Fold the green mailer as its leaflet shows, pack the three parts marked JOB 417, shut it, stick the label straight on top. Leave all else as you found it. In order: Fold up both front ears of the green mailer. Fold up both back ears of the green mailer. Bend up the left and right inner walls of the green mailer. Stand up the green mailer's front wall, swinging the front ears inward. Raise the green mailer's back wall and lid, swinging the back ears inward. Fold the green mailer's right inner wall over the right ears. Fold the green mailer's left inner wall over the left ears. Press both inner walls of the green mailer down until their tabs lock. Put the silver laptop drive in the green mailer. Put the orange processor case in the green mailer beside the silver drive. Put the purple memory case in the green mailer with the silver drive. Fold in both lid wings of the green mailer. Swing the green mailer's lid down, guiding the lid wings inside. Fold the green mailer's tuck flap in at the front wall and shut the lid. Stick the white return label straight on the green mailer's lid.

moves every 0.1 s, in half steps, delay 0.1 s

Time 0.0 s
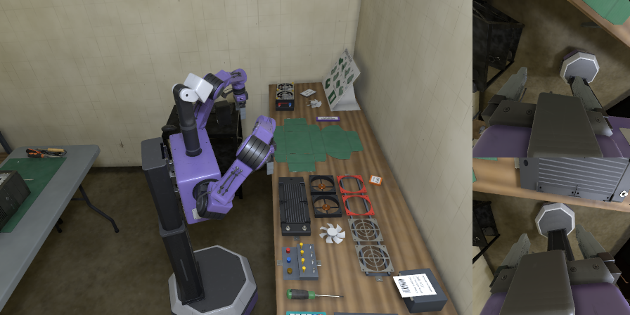C538 R516744538500600500525500403094e502662459 L488739647500600500525500403094e462657572

hold
L501502498
L501508493496498502500
L500522482489494507500e496496520
L500538469481488510500e490492536
L500552453471484515500e486490554
L501562438466480521500e483492567
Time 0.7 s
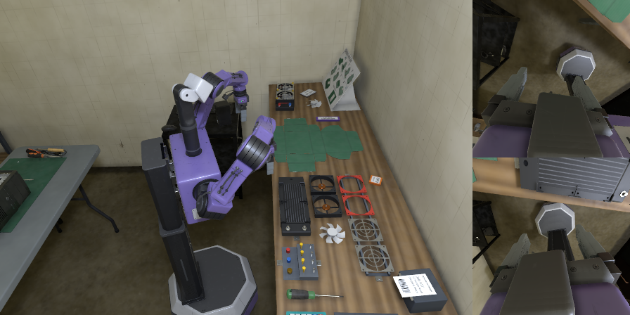C538 R516744538500600500525500403094e502662459 L488744643495599491531493405094e461657577

L501568422462478526500e480494580
L502566408461478530500e475496591
L507558396462480533500e469502602
L509544387463482537500e464508611
L513530385470486538500e457518618
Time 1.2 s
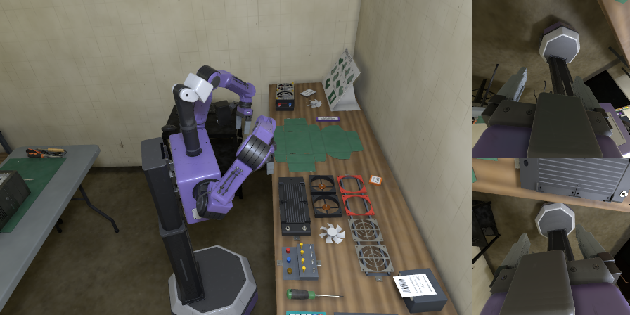C538 R516744538500600500526500403094e502662459 L489757624478590463548477415094e456656595

L515514387479488537500e453526620
L519502391490492531500e452536619
L521494397501498524500e451546616
L525490411512508510500e457556610
L528492430521520494500e464560598
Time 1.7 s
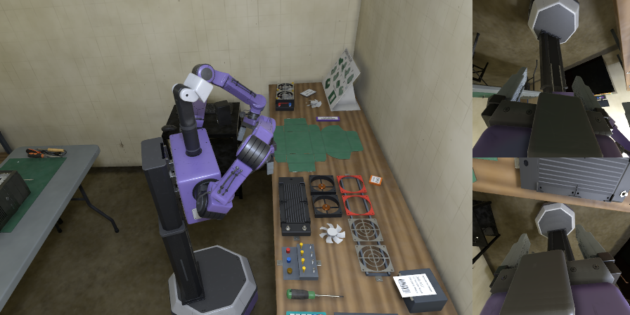C538 R516744538500600500525500403094e502662459 L492758602461581457555483418094e447664619

L537492447527530478500e474560583
L547490464528534464500e480558570
L558482475528532455500e482556561
L564474483524526450500e482552553
L564466489521518450500e482548543
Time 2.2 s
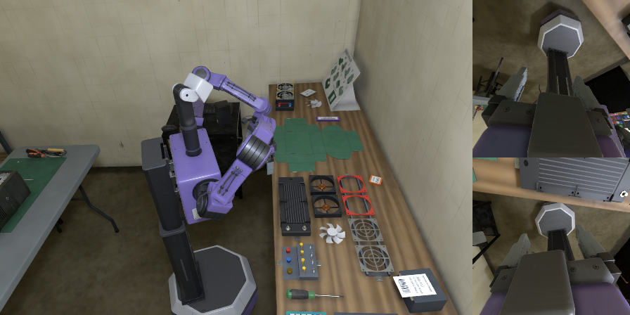C538 R516744538500600500525500403094e502662459 L502756594474595481533490406094e443675634

L559462492516510453500e483542535
L551462496512506461500e485534527
L539468497509502468500e488526521
L525478498505502478500e492516512
L514488499e496510507
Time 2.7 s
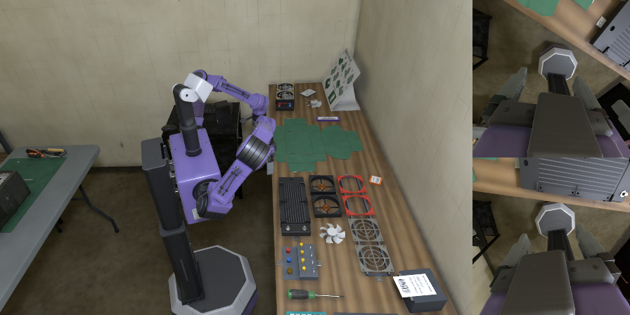C538 R516744538500600500526500403094e502662459 L512749593501600491526491404094e440682639

hold
hold
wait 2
B500500502
B500500507
B500500515
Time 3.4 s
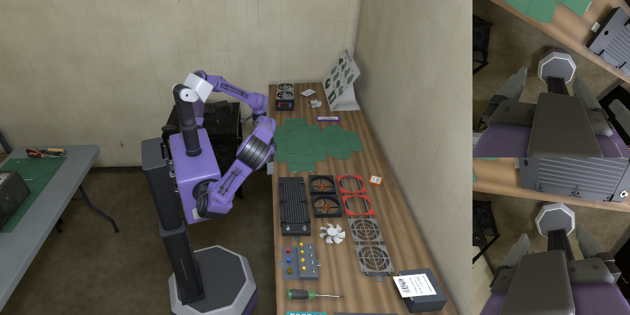C538 R516744538500600500526500403094e503662460 L513748593502600491525491404094e439682640

B500500525
L497500503 B500500534
L497500503500498500500 B500500543
R499500502 B500500550
B500500557
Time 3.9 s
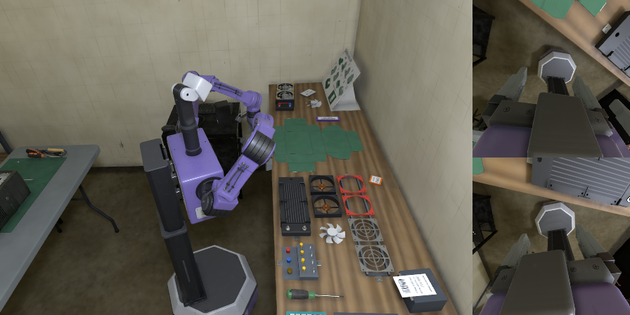C538 R513744547500600500536500407094e509662469 L503748602503600492536491407094e423682640

R499500502 B500500564
B500500570
L497500500 B500500575
B500500579
B500500583
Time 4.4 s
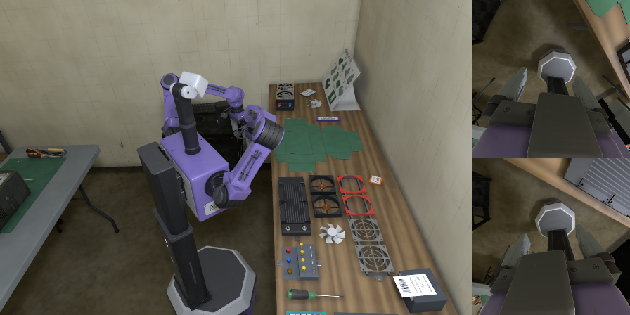C538 R503744567500600500558500418094e518662491 L481748617505600493558491419094e392683635

B500500586
B500500587
B500500588
B500500587
B500500586
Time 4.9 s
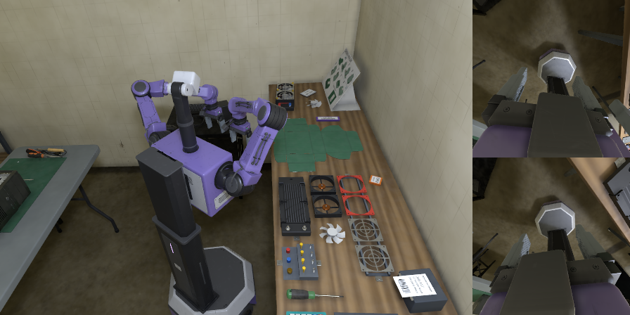C538 R484744587500600500580500440094e521662520 L447748628507600495580491440094e357683618

B500500584
B500500581
B500500577
B500500572
B500500566
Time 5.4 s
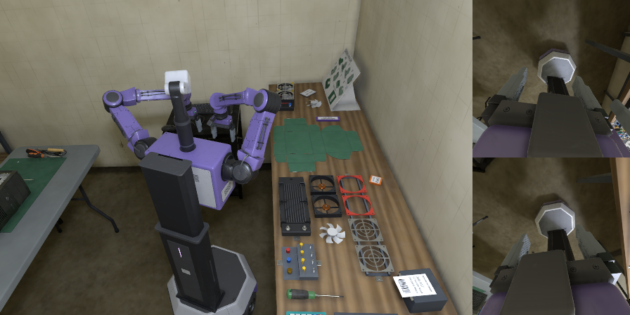C538 R461744599500600500594500465094e517662545 L414748629508600497593491465094e332683594

B500500559
B500500552
B500500545
L503498500 B500500536
B500500528
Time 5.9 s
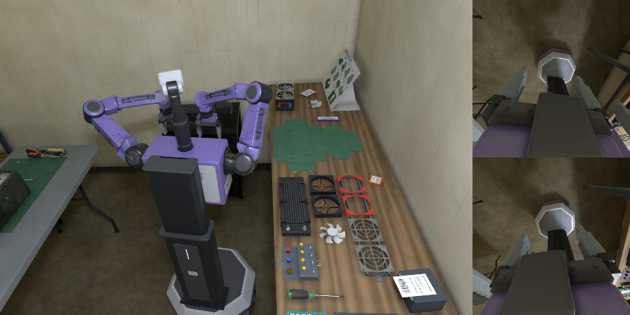C538 R445744604500600500599500484094e510662560 L393748624509600499598491484094e319683575

B500500519
R503500500 B500500510
L502500501 B502500502
B508500499
B517500498
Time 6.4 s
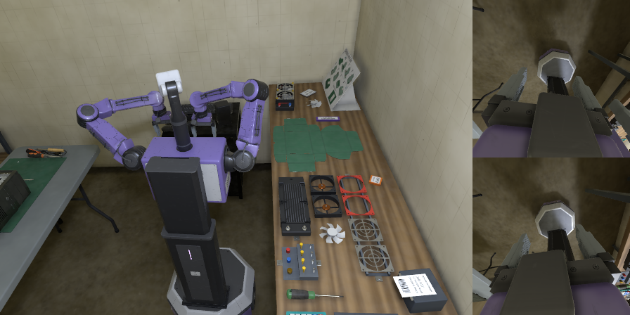C538 R441744605500600500599500488094e509662564 L388748622509600499599491489094e318682572

L502502504 B526500498
B534500497
B542500497
R502500501 B549500496
B555500496
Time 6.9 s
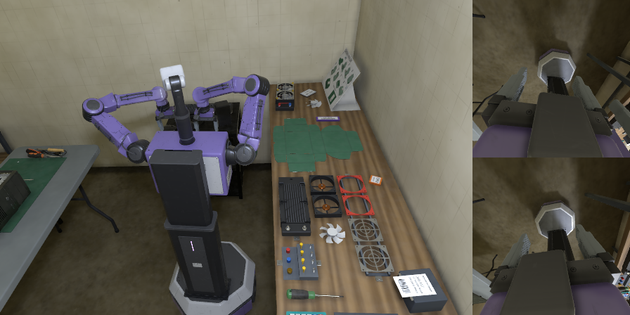C538 R443744621500600500599500487094e511662582 L391748639509600499599491488094e321682592

B561500495
B566500495
B570500495
B572500495
B574499495
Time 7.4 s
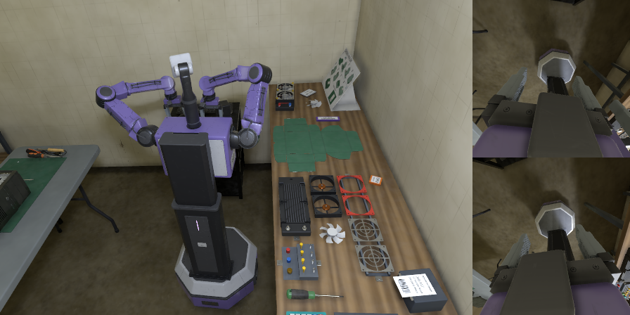C538 R449744653500600500599500486094e517662614 L397748672509600499599491487094e326682627

B576499494
B576500496
B574500497
B571500495
B568499494
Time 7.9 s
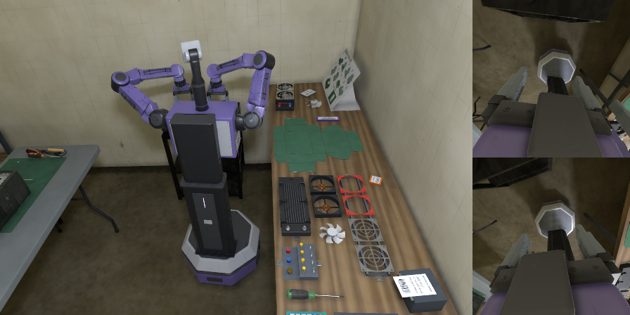C538 R457744691500600500599500484094e523662650 L405748711509600498598491485094e333682667

B564500496
B559500497
B553500497
B547500496
B539500497
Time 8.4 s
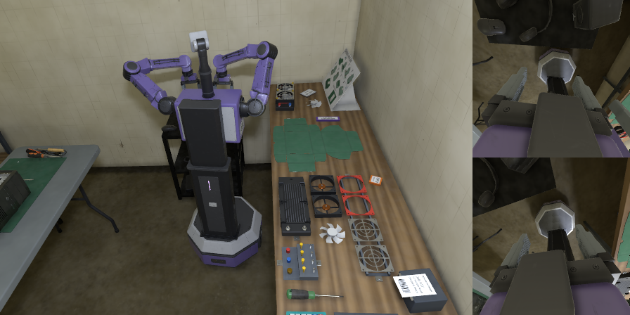C538 R463744722500600500598500483094e529662678 L411748742509600498598491483094e339682697

B531500498
B522500498
B514500499
hold
B501500496
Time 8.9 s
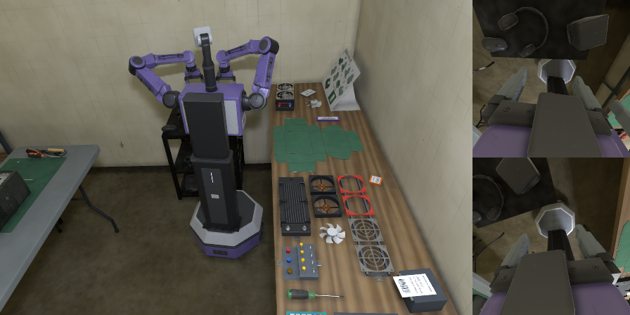C538 R466744734500600500598500482094e531662688 L414748754509600498598491483094e341682708

B499500489
B499500481
B498500473
L503500503500502500500 B498500465
L503500500 B498500458
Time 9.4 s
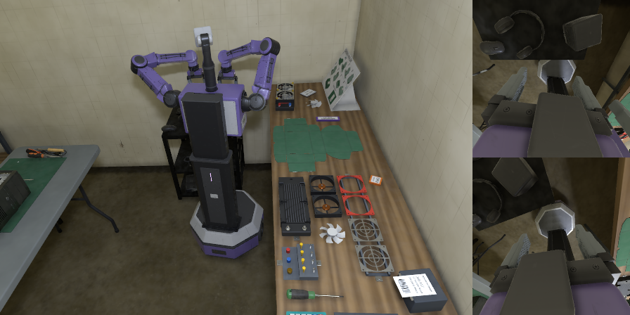C538 R471744732500600500597500476094e534662681 L421748755509600498597491477094e346682715

B498500451
R503500500 B497500445
B496500439
B496500433
L501498498 B496500428
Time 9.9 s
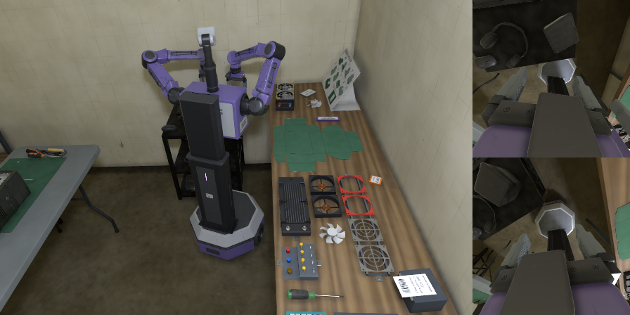C538 R487744725500600500591500458094e539662662 L442748757508600496590491458094e361682733

B496500424
L503500500 B496500420
B496500417
B495500414
B495500412
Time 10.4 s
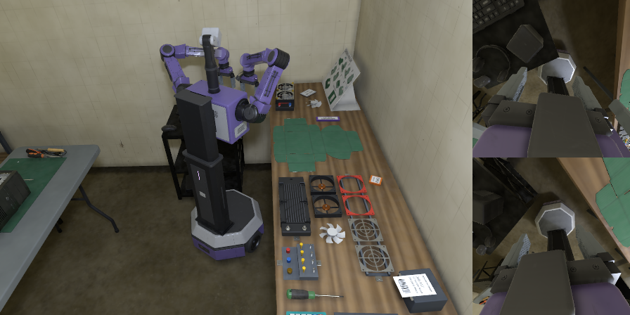C538 R506744709500600500576500435094e539662633 L473748753507600494575491435094e389682752

B495500410
B495500410
B495500411
B495500412
B496500413
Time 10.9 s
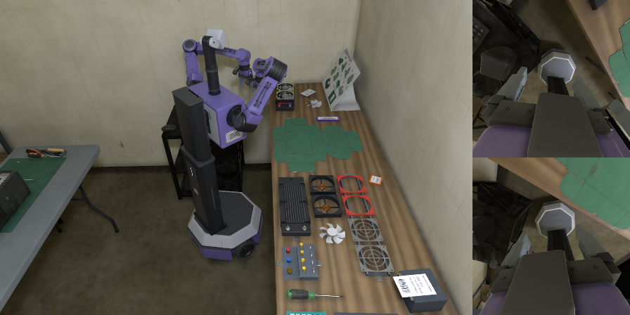C538 R523744685500600500552500414094e530662603 L504748737505600492551491414094e425682763

B496500416
B496500419
B495500423
B495500427
B496500432
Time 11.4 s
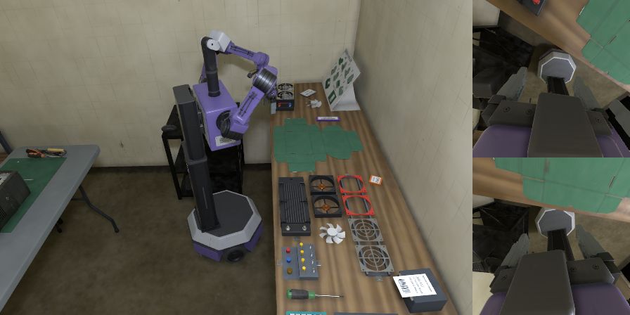C538 R530744660500600500525500403094e514662580 L528748715502600491524491403094e458682763

B497500438
B497500444
L500500503 B497500451
B497500457
B498500464
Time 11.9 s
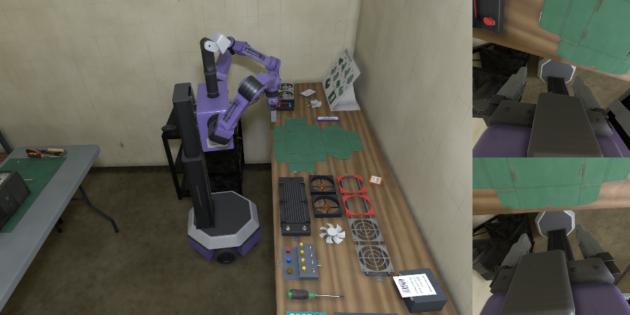C538 R531744642500600500505500400094e500662567 L540748696500600491504491400094e480682757

B498500472
B499500480
R500500503 L499500502 B499500488
hold
hold
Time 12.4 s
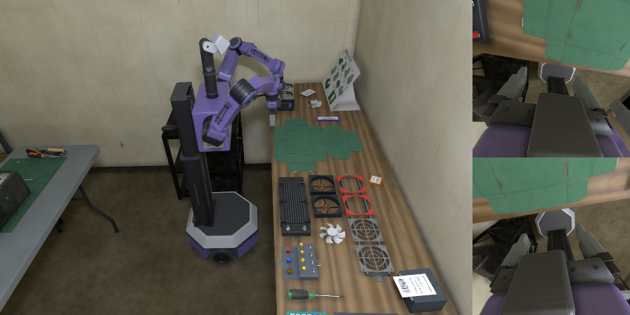C538 R530744635500600500497500400094e494662564 L543748688500600491496491400094e487682755

L499500502
hold
hold
hold
R500506500 L500506500
R500520500e500518500 L500520500e500518500
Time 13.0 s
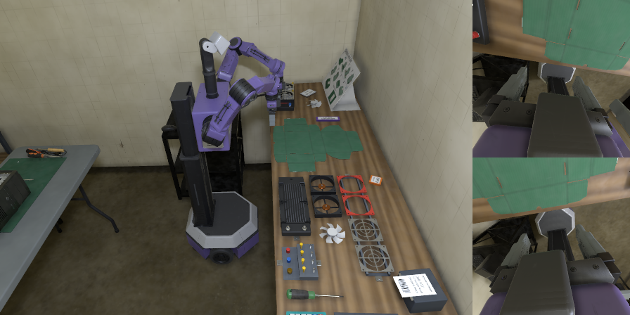C538 R530744635500600500497500400094e495662564 L543748689500600491496491400094e487682755

R500538500e500536500 L500538500e500536500
R500554500e500552500 L500554500e500552500
R500558500e500556500 L500558500e500556500
R500554500e500556500 L500554500e500556500
R500538500e497546497 L500538500e498546499
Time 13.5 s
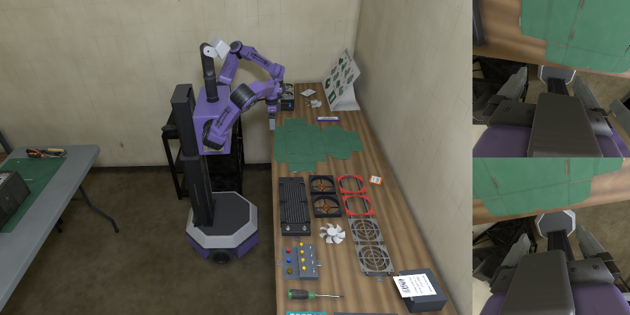C538 R530753635500600500497500400094e495671564 L543757689500600491496491400094e487692755

hold
hold
L498500499
hold
hold
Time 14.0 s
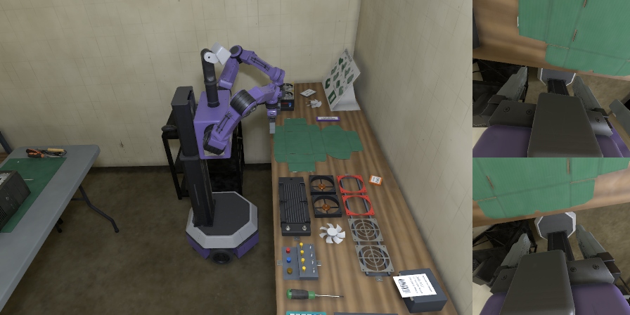C538 R530757635500600500497500400094e494675564 L543761689500600491496491400094e486695755

hold
R511520462503500500483 L506524500500500500483
R522538427506502500467 L510548498500502500467
R534554395e503530410 L514570496
R538560388507502501482 L514576493500502500482
R538562388507502501500 L511576496
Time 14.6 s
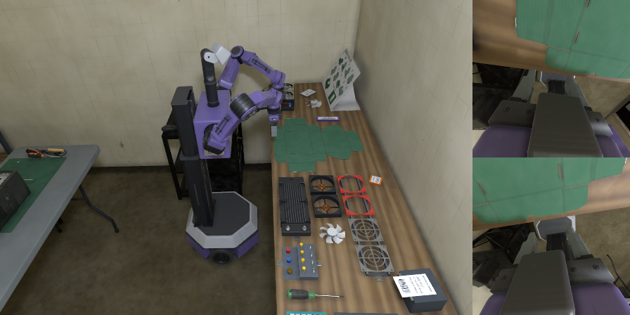C538 R534762624500600503496503400047e495679552 L544768688500600491495491401047e490697754

R534566392506502500492 L506576500500502500492e528524500
R528580408506502500500 L502568501
R521594429506502500500e516550448 L500560500
R513596456e525544471 L503550500
R505586478e529534488 L500546500
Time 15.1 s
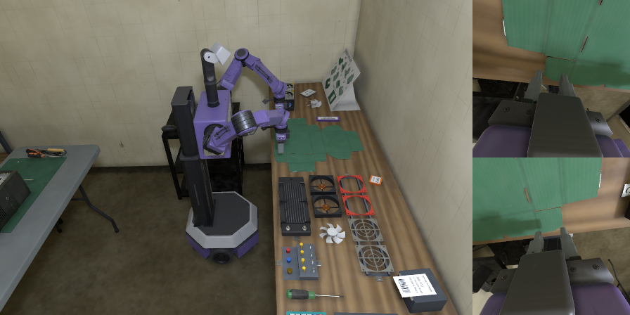C538 R540779604500600508494508400036e496688538 L545783688499600491495491401036e495701754

R501570493 L499544502
R499554502 L498544499
R500536513 L499532489
R500518521 L500518479
R502506520 L498506480
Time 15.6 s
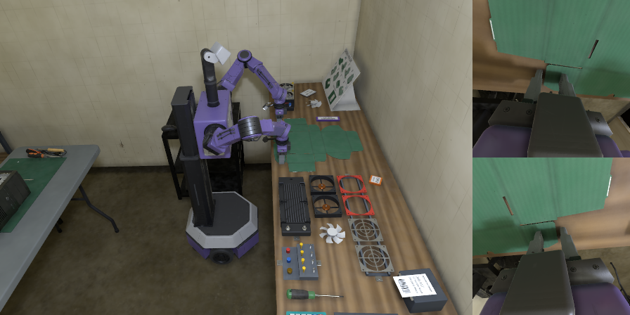C538 R540791603500600508494508400037e501691541 L545791687499600491495491401037e499702752

R503506515503500500500
hold
hold
hold
R505496507500500500500 L501496493500500500500
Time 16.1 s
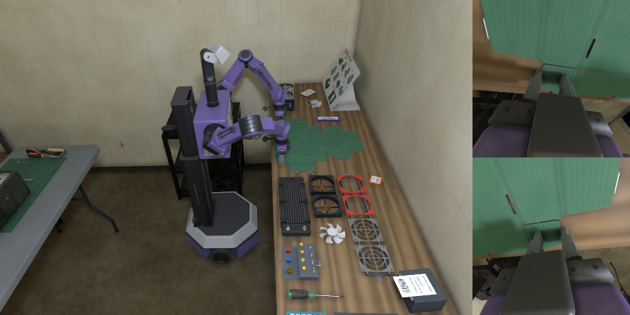C538 R540791605500600507494507400038e502691542 L545791686500600493494493400037e500701751

R506484505494500500500 L501484490506500500500
R506472508482498500500 L502472486518500500500e516464459
R504462514470500501500 L500462482533500499500e526446433
R502458520459500502500 L498458477541500498500e532434407
R502462525462500502500 L498462475538500498500
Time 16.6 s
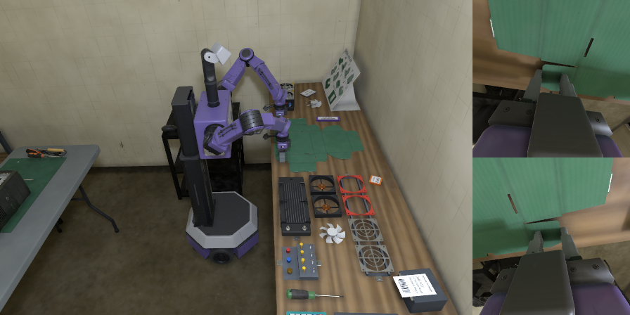C538 R541787605499600494495494400038e503685552 L545787685500600506495506400038e503693741

R501484517486500501500 L500484484514500499500
R502510501517500499500e498516462 L500510500484500500500
R500528484538500498500e490538400 L501528517462500502500
R499534476544500498500e483550381 L501534524455500504500
R499532483538500498500 L502534520461500503500
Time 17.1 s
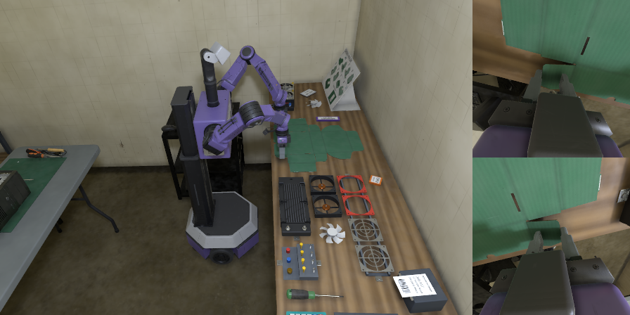C538 R541786605499600492495492400036e502687548 L545786685501600508495508400036e502695745

R499528492528500498500 L499530510470500501500
R499516504518500497500 L498518496
R500504513511500499500 L499504486489500501500
R500476521518500500500 L500476479483500501500
R502450528530500499500 L499450473472500502500
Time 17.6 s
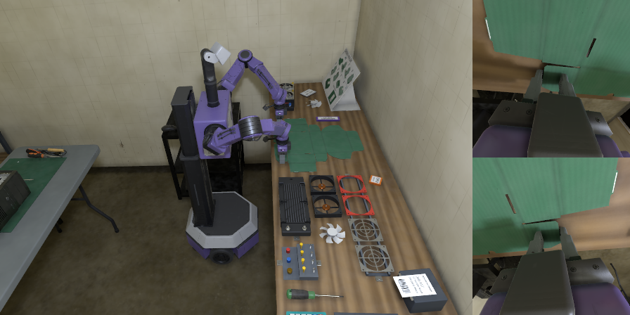C538 R541790604500600509495509401037e501692539 L545790686499600490495490401037e499702752

R503432542541500498500 L498432459460500500500e462530541
R502430557547500498500 L495428444455500501500e469534537
R503442574544502498500 L495444428456500502500e488526521
R506458576537502500500 L498458425463500503500e503514505
R505472580530500499500 L498474419469500503500e518504491
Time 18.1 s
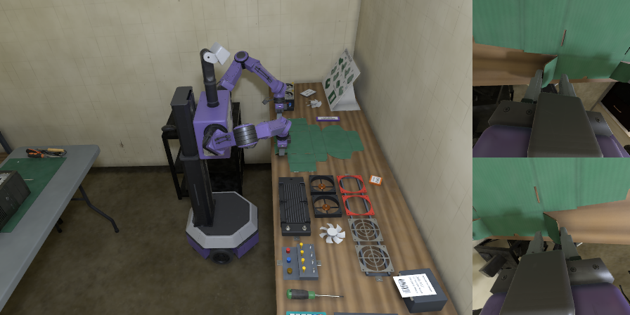C538 R541778613502594535495535406036e496696530 L545778676498594466495466406036e494706758

R504490579524500499500 L496490418476500501500e530502483
R502510578520500498500 L496510421480500502500
R503530574517500499500 L495528428483500501500
R502546562e546518536 L496546439
R502548547 L498548453
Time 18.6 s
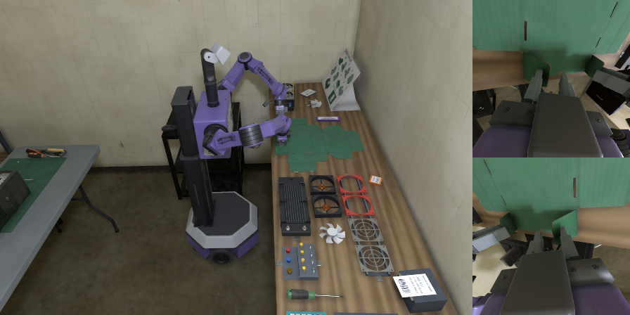C538 R542778629502588548495548413036e504698536 L544778660497588452496452413036e501707753

R501504514494500500500 L499504486504500498500
R501452480487500500500 L504452519513500498500
R513418451482500500500 L517418548520500498500
R526420433479500500500 L532418564523500498500
R553448419477500502500e479490488 L560448575524500499500e490482497
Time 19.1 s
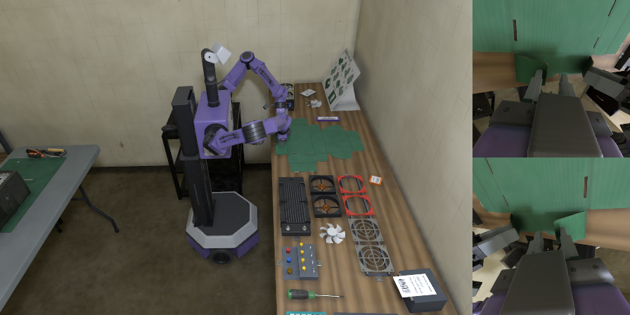C538 R543774629503590543495543410036e501694537 L545774661498590457495457410036e500702751

R578478411477500502500e497504495 L587478579523500501500
R596500411477500502500e516512506 L603502579523500501500
R602514416477500502500e529514519 L611514573521500500500
R608522429477500502500e544518535 L614522560523500498500
R613532441476500501500e554524548 L617532547523500498500
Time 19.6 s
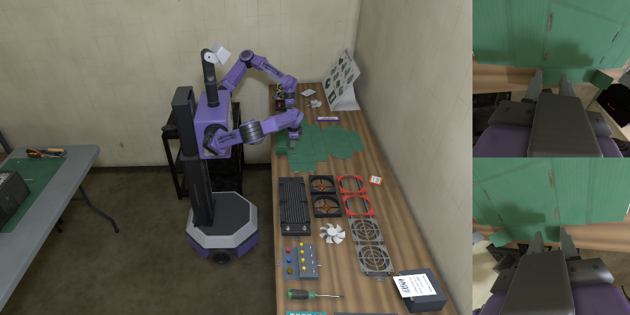C538 R560771612501596529495529404036e504696539 L564771676498596471495471404036e505701746

R618538453476500501500 L622538535523500498500
R620544460477500499500 L623544528523500498500
R619548465479500500500 L621548524521500497500
R611552468480500499500 L614552520519500496500
R580558476 L582558515515500497500e553550437
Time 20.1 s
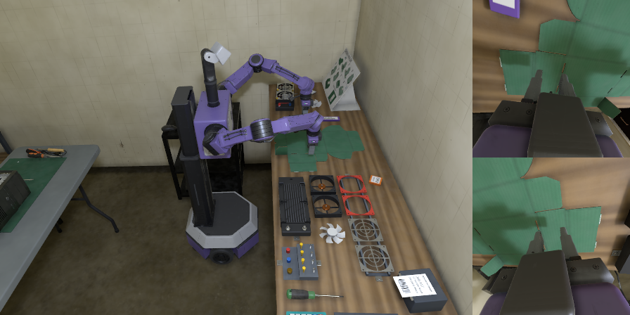C538 R584779602500599514495514401036e517704553 L588779683498599486495486401036e520706730

R547562485491500498500 L550564509
R519560493496500499500 L520562504
R506552500 L506552500
R501536508e509520505 L499534492
R501520517 L499518483
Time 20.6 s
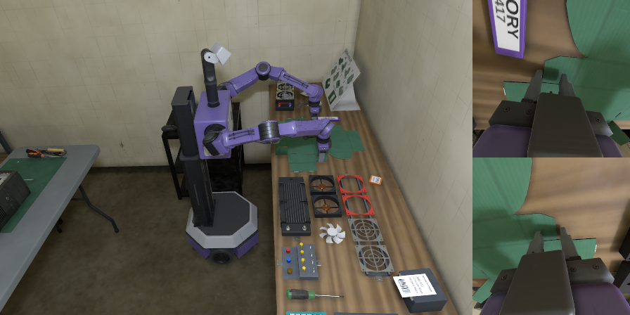C538 R592791600500600509495509401036e522711558 L597791684499600491495491401036e525713724

R501508517
hold
L501508493
R501508508
hold
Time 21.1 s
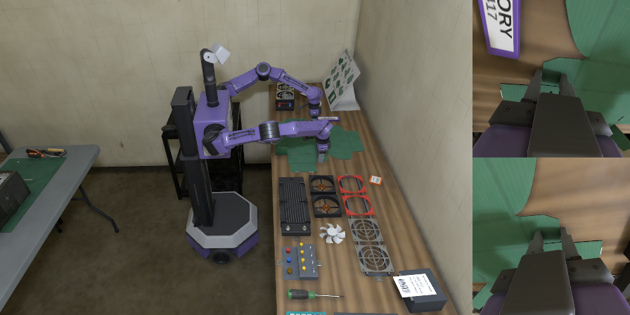C538 R592791601500600507495507400037e522711559 L597791683500600493495493400037e525713723

hold
R506496508500500500500 L505496491500500500500
R509486508494500500500 L509486489506500500500
R511474509482500500500 L510474485518500500500
R506464515469500503500 L504462483533500499500
R500458521459500502500 L499456476541500498500
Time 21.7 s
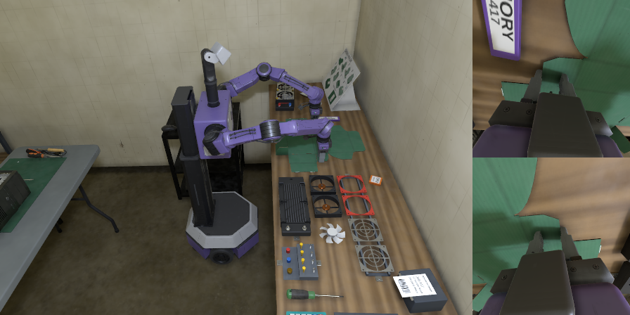C538 R594789601500600500495500400037e523710565 L598789683500600499495499400037e526710718

R501460527462500502500 L498460475539500497500
R501484517486500501500 L499486483514500499500
R500510503514500499500 L501512498486500501500e498512527
R500530484535500499500 L503530515463500503500
R499536476544500498500e492514401 L502536523456500502500
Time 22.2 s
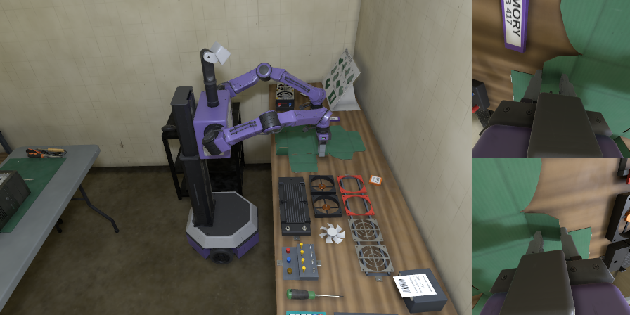C538 R594785603499599486494486401037e523708570 L598784681501599514495514401037e527709713

R500534482538500498500 L500534518462500502500
R499528489530500499500 L499530510470500501500
R497516503517500499500 L498518496
R498504514513500500500 L499504489489500501500
R502476523518500500500 L500476479483500501500
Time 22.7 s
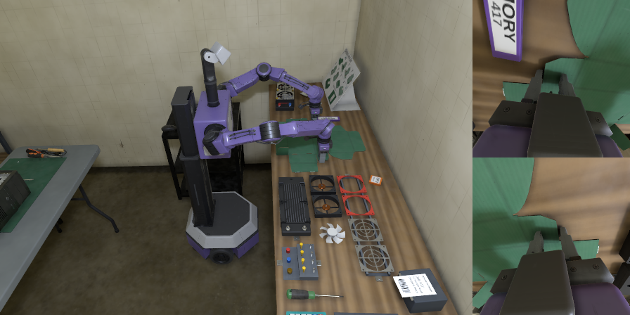C538 R594791600500600508495508400036e522712559 L598791683500600492495492400036e526713723

R502450528530500499500 L499448473472500502500
R502432541539500497500 L498430456459500502500
R501430558545500496500 L495428441453500502500
R500444574544500498500 L495444425456500502500
R505460578537500500500e502514494 L498460425465500501500e501514508
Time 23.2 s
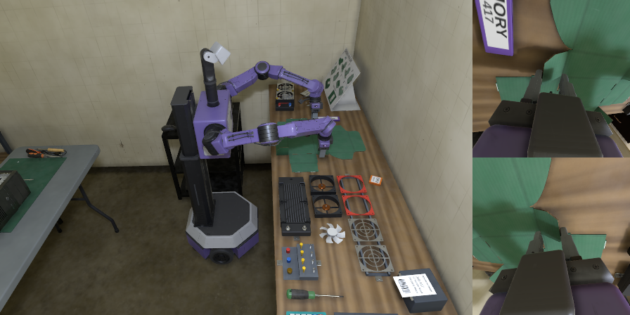C538 R594780607502596529495529405036e520711553 L598780676498596470495470405036e524712727

R505474580530500499500e509518508 L498476422470500501500
R504490582524500499500e514524517 L495490420476500501500
R502510578520500498500 L495510422480500502500
R503528574516500500500 L497528426484500500500
R504546561511500499500 L498546438489500501500
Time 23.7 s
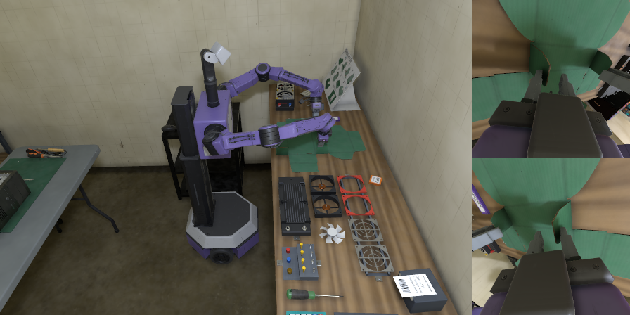C538 R595777623502588547495547412036e523715556 L597777660497588453496453412036e526716725

R501550548506500500500 L496550452496500499500
R501506514496500499500 L499506486506500500500
R497452479484500500500 L499452520514500499500
R488416446479500500500 L493416554520500498500
R472418424476500501506 L481418578524500499506
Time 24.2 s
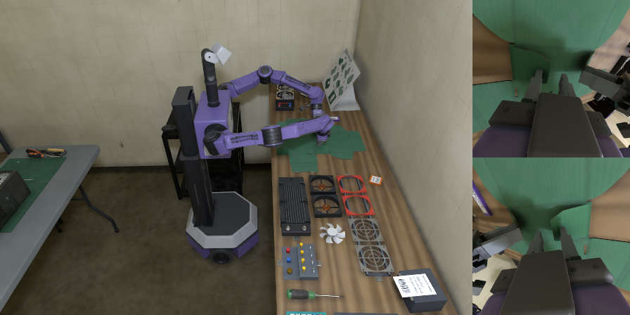C538 R595778628502589546495546411036e523713559 L597778655498589454495454411036e526713723

R457446406473500501500e460444448 L466448599527500499500e461452549
R444478392472500502511 L457478613527500499511
R435502385472500502500 L446502622528500500500
R428516384472500502511 L439516621528500500510
R423530390472500502500e448472432 L433530616528500500500e446482570
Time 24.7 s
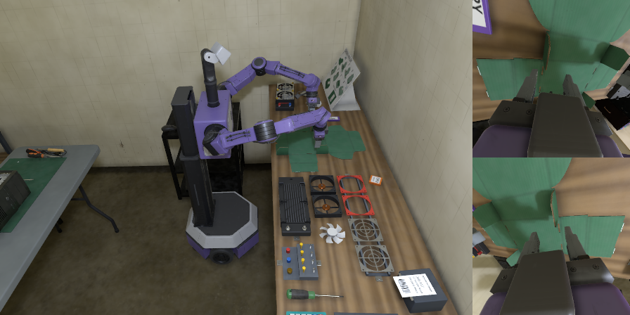C538 R586770608502596529495529404064e513702547 L589770677499596471495471404063e516705735

R419544395472500502506e449480436 L431544609528500500507e446492567
R421558402472500502500e454488443 L430558604527502499500e449500564
R425566413473500504500e461494454 L435568595527502499500e455506553
R445570438 L450570568e470512538
R466570463487500502500 L470570538513500500500e492518519
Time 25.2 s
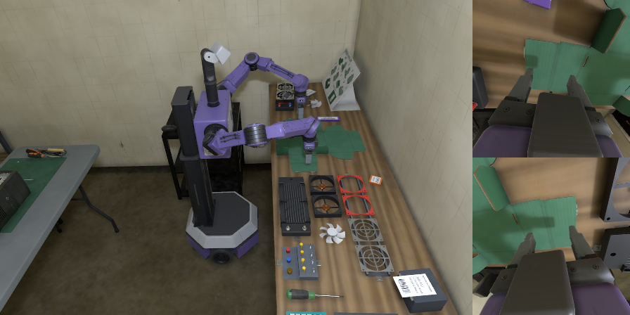C538 R570780588501599510494510401070e504700535 L576780698500599490495490401070e506704747

R487564484 L487564515
R495556496 L497556503
R499536510 L499536492
R499518517 L499518483
R500506518 L497506482
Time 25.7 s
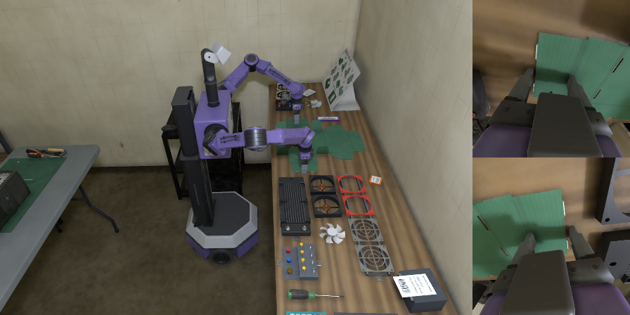C538 R567791585500600506494506400070e506702536 L573791701500600494495494400071e508707747

hold
R502506510504500501500
R501506508
hold
hold
R508498506497500500500 L506496492503500500500
